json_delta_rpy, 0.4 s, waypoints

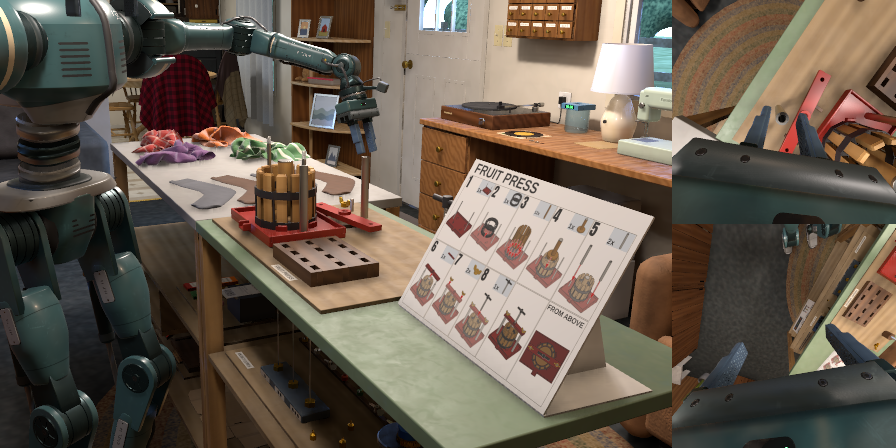R 381 -250 520, 0 0 -100, 0 100 0, 110. L 462 556 191, 33 -10 -94, -27 -96 1, 36. Base. Camera 1194 -1125 519, -42 86 -28, 90 44 1

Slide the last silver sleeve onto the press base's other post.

{"right": {"position": {"x": 0.1, "y": 0.0, "z": -0.1}}, "left": {"position": {"x": -0.9, "y": 0.2, "z": -40.2}, "rotation": {"roll": 0.5, "pitch": 0.1, "yaw": 0.0}}, "base": {"forward": 0.2, "left": -0.2, "turn_left": 0.0}}
